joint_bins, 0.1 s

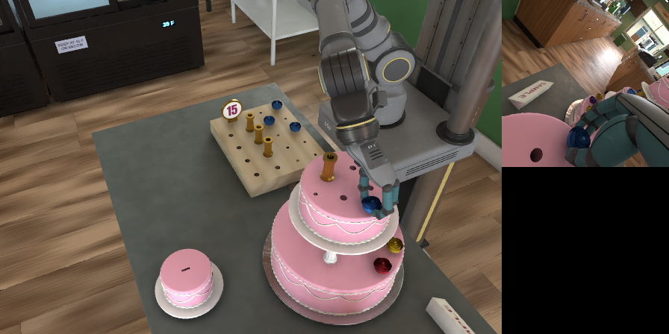R joints -161 -39 -99 91 -17 51 -36, 366 356 1027, 1 0 -100, -4 100 0, 23, tips 13 22 104, 20 57 105, 5 58 104. Torso joints 501. Base. Camera 733 697 1571, -29 -65 -70, -91 42 -2

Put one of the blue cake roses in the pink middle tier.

128 129 129 127 128 129 128 25 128 128 128 128 128 128 128 128 128 128 128 128 128
